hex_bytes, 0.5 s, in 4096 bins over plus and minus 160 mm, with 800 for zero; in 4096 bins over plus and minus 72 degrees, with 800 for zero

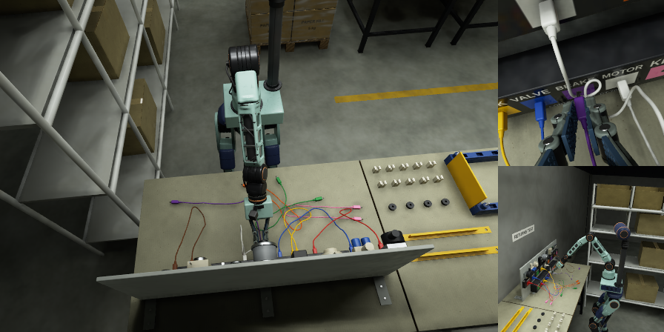R 13 1064 322, 6 78 -62, -100 0 -9, 13. Base. Camera 1164, -3 85 53, 100 3 0

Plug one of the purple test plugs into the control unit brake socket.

78180695E800800800FFF800800800
